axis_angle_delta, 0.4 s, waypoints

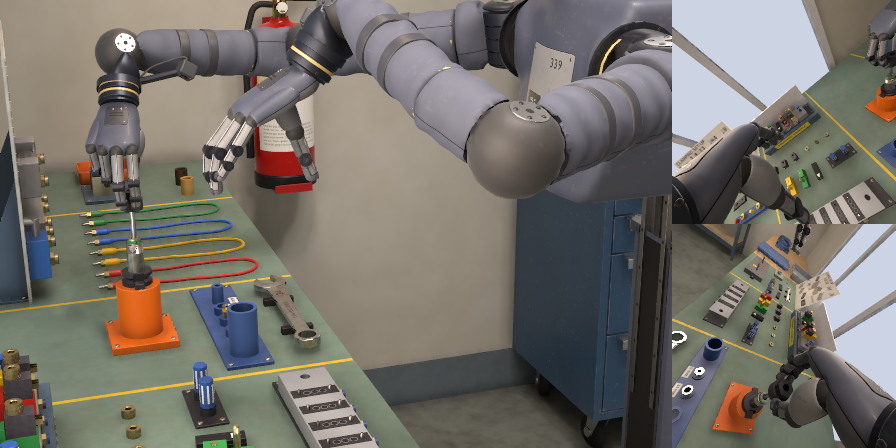R 679 -214 225, -1 0 -100, 21 98 0, 26, tips 16 28 124, 24 68 126, 6 69 125, -10 43 56, -22 42 51. L 542 117 334, 0 0 -100, -100 0 0, 96, tips 15 12 123, 21 -106 124, 4 -106 125, -13 -107 122, -28 -104 102. Base. Camera 775 1385 697, -23 -92 -31, -97 25 -2

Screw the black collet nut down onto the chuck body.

right position: 0.0 0.0 -2.7; rotation: -0.02 -0.99 -0.14 0.1; gripper: 1.2; thumb: 0.1 1.0 -0.2; index: -0.1 -0.4 -0.1; middle: 0.1 -0.5 -0.1; ring: 0.0 -0.1 0.0; little: 0.1 -0.1 0.0
left position: -0.1 0.0 0.1
base: 0.0 0.0 0.0
